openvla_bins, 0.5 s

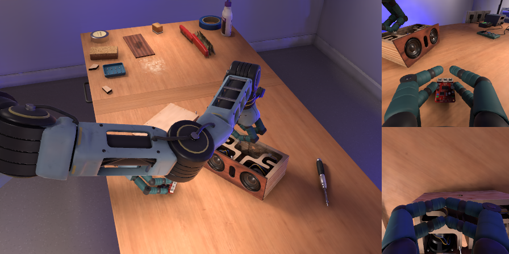R 148 28 1082, 8 69 72, 76 43 -49, 0, tips 19 -6 109, 19 7 109, -19 7 109, -19 -7 109. L -59 138 994, 89 45 6, -26 61 -74, 10, tips 19 15 128, 19 -11 127, -19 -23 131, -19 22 131. Camera 779, 2 -77 -64

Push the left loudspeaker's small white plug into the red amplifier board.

129 109 112 128 128 128 0 128 128 128 128 129 128 128 128 128 128 128 128 127 113 115 128 128 128 21 128 128 128 128 128 128 128 128 128 128 128 128
